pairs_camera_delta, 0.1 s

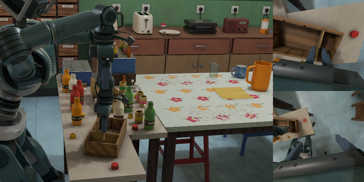R -108 -39 1259, -5 94 35, 20 35 -91, 110. L -137 161 1664, -6 93 35, -12 35 -93, 22. Base. Camera 838, 5 -94 -35

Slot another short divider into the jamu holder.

R: position x=+0 y=+0 z=+0 | L: position x=+3 y=-37 z=+6 rotation rx=+0.0 ry=+1.5 rz=+0.8 | base forward=+0 left=+0 turn_left=+0.0
